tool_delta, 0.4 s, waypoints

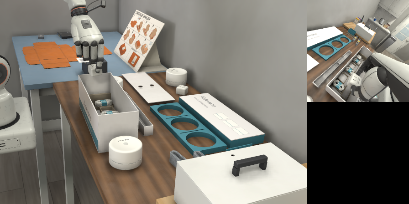R -210 454 1358, 2 99 12, 47 9 -88, 24, tips 21 35 176, 21 97 178, 9 64 89, -15 61 79, -31 59 73. Base. Camera 655, 2 41 91, 100 -5 0

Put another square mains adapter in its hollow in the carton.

R514663490502507517485t501515497i502486497m500500500r500500500l501500500 B500500500
